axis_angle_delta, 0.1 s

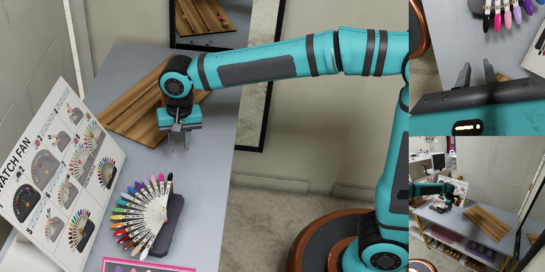R 622 -204 859, 0 1 -100, 100 7 0, 29. Camera 697 738 1729, -11 -74 -66, -99 12 3

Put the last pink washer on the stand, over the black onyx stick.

position: -2.4 -7.7 0.0; rotation: -0.03 0.00 1.00 13.5
